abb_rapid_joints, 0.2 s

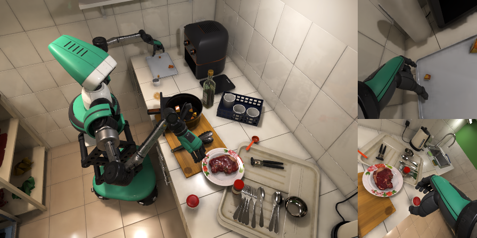R joints 122 93 -79 108 63 -109 58, 391 -532 263, -1 0 -100, 55 -84 0, 54, tips 15 12 124, 21 81 126, 4 81 126, -12 82 122, -27 84 109. L joints 105 78 -104 72 88 -49 9, 560 573 39, -1 -1 -100, -97 -22 1, 59, tips 15 4 124, 15 -98 125, 7 -44 74, -10 -40 66, -22 -40 60. Torso joints 241. Base. Camera 171 -998 1123, 20 60 -77, 93 -36 -4
T_ROB_R: MoveAbsJ [122.4,92.6,-79.4,108.4,63.5,-109.2,58.2], vmax, fine, tool0;
T_ROB_R: g_MoveTo 54.2;
T_ROB_R: Set_thumb [15.3,12.1,124.3];
T_ROB_R: Set_index [20.8,81.3,125.7];
T_ROB_R: Set_middle [4.0,81.3,125.6];
T_ROB_R: Set_ring [-12.5,81.7,122.0];
T_ROB_R: Set_little [-27.4,84.2,109.1];
T_ROB_L: MoveAbsJ [105.1,78.3,-103.7,72.4,88.3,-48.6,8.8], vmax, fine, tool0;
T_ROB_L: g_MoveTo 59.5;
T_ROB_L: Set_thumb [15.4,3.6,124.0];
T_ROB_L: Set_index [15.4,-97.8,125.5];
T_ROB_L: Set_middle [6.6,-44.0,73.8];
T_ROB_L: Set_ring [-9.9,-40.1,66.2];
T_ROB_L: Set_little [-21.6,-39.5,59.6];
Set_torso [240.9];
Set_base [0.0,0.0,0.0];

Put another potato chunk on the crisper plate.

T_ROB_R: Set_thumb [15.3,12.2,124.4];
T_ROB_R: Set_index [20.8,81.2,125.7];
T_ROB_R: Set_ring [-12.5,81.8,122.0];
T_ROB_R: Set_little [-27.3,84.2,109.1];
T_ROB_L: MoveAbsJ [105.8,78.6,-104.0,75.1,81.5,-50.2,20.1], vmax, fine, tool0;
T_ROB_L: g_MoveTo 47.5;
T_ROB_L: Set_thumb [15.4,-3.2,123.9];
T_ROB_L: Set_index [15.4,-86.0,125.4];
T_ROB_L: Set_middle [6.6,-44.0,73.9];
T_ROB_L: Set_ring [-9.9,-40.1,66.0];
T_ROB_L: Set_little [-21.4,-39.5,59.7];
Set_base [0.0,0.1,0.0];
